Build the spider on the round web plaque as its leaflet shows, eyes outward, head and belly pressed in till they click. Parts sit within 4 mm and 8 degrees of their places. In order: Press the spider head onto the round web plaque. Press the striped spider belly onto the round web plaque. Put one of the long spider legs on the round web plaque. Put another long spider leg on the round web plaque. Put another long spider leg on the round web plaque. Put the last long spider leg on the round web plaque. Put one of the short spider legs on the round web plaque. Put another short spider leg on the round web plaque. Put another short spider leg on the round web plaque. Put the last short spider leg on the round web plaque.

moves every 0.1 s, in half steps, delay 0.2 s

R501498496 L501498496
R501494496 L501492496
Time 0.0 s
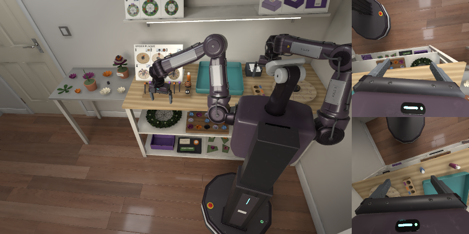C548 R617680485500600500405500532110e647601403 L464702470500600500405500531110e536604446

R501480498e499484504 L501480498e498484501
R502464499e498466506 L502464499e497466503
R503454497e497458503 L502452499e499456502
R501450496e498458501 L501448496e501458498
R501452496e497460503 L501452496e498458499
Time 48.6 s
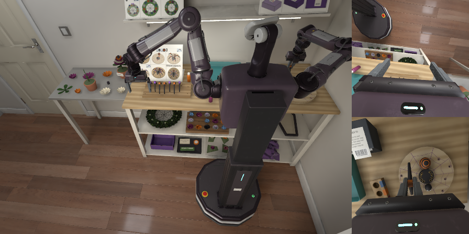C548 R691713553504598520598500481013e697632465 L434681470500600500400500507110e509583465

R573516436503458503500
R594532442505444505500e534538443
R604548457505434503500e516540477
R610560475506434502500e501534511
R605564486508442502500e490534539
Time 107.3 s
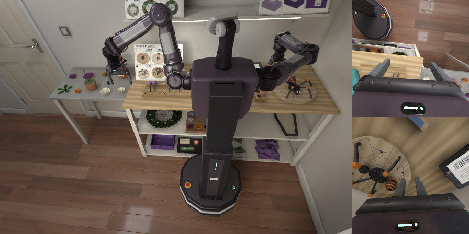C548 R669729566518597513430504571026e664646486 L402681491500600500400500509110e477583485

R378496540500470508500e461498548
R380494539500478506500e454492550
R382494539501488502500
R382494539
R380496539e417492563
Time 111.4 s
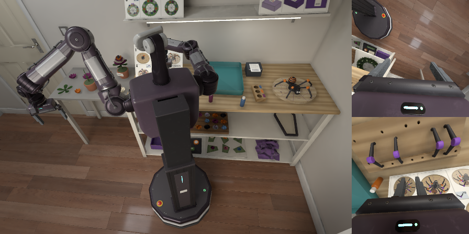C548 R456726576503598518402500517026e506645514 L320682413500600500404500472110e394583434

B493528521
B496520515
B498512509
hold
hold
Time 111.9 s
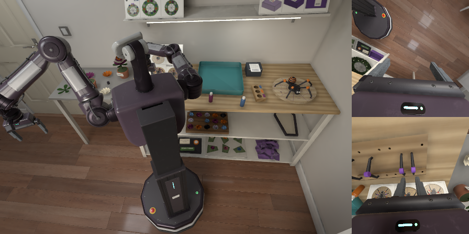C548 R431726567502598518401500510026e486645508 L308682394500600500406501465110e380583421

hold
hold
hold
hold
hold
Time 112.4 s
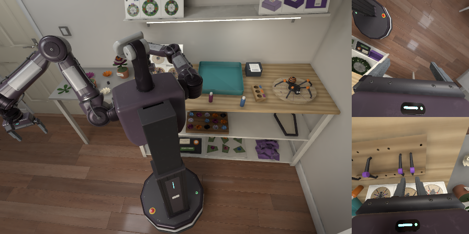C548 R432726567502598518401500510026e486645508 L309681395500600500406500465110e380584421

hold
hold
hold
hold
hold
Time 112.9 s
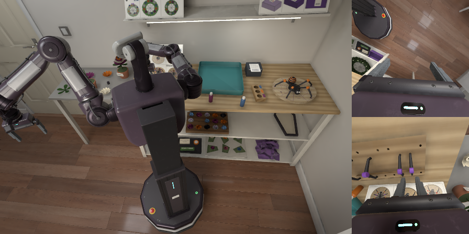C548 R432726567502598518401500510026e486645508 L309681395500600500406500465110e380584421

hold
hold
hold
R501512496
R497530495
R495548495500498500500
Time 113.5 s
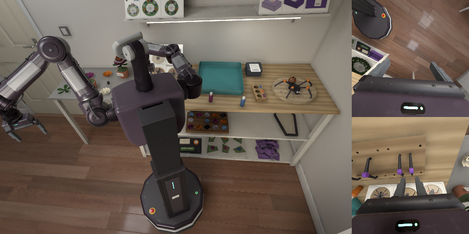C548 R431727567502598518401500510026e486646508 L309681395500600500406500465110e380584421

R497556495
R501548496
R503534497
R503518497
R503504497
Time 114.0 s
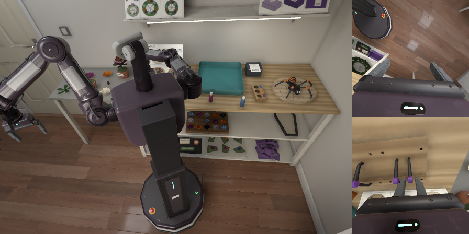C548 R430740567502598518400500509026e483653507 L308681395500600500406500465110e380584421

hold
R503498497500500500474
hold
hold
R505498497
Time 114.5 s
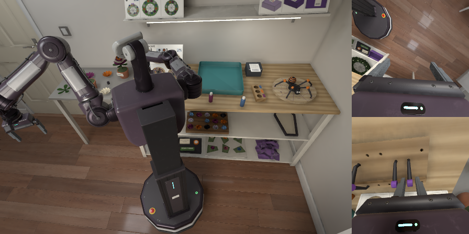C548 R430741567502598518400500509025e483654507 L308681395500600500406500465110e380584421

hold
hold
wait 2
R503484497
R503468497
R505446497
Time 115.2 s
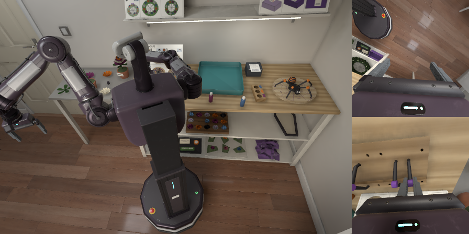C548 R430741567502598518400500509013e483653507 L308681395500600500406500465110e380584421

R507428498
R517406498e514444502
R534398497498494499500e531428502
R568420499496470499500e566428507
R601456500492442498500e597446509
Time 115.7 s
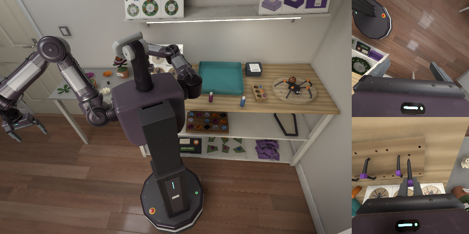C548 R432722567501598518400500509013e489639508 L308681395500600500406500465110e380584421

R614482499490424497500
R610496498492418498500
R599500499494424498500
R589500499496434499500
R566498499498454499500
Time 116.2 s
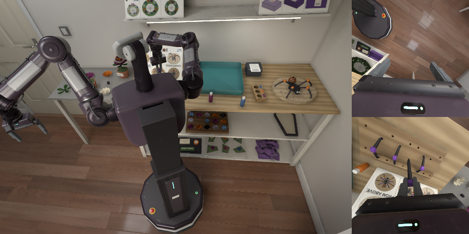C548 R458713567494599511414501450013e518630509 L309681395500600500406500465110e380584421

R542498499498474499500
R521498499500488500500
hold
hold
hold
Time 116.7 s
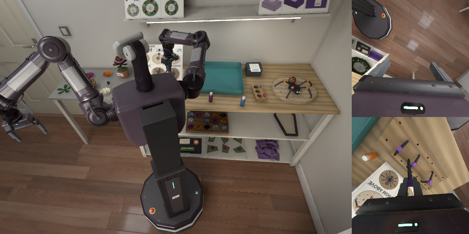C548 R471713567492599507433500426013e526629507 L309681395500600500406500465110e379584421

hold
hold
B500498499
B501493495
B502485490
B503477484
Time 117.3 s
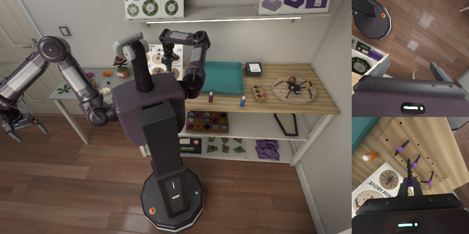C548 R472713567492599507433500426013e527629507 L309682396501600500406501466110e381584422

B504469478
B505463473
B505456470
B506451466
B506445462
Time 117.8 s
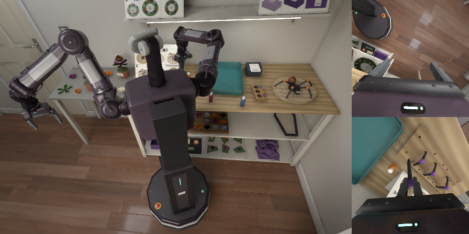C548 R504713574492599508426500432013e553630509 L326681418500600500403500474110e400583437

B506441458
B507437455
B507435453
B507433453
B507432453
